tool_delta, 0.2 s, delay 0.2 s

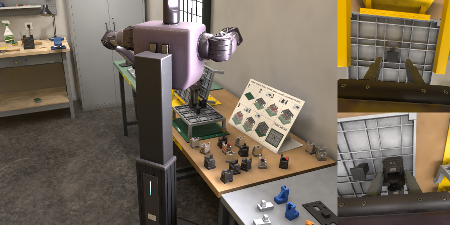R 139 757 1881, 0 100 0, -34 0 94, 43. L 24 721 2146, 82 48 30, -34 0 94, 50. Base. Camera 906, -1 41 91, 100 2 0

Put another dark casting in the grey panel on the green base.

R500500515500500500516 L500500500500500500500 B500500500
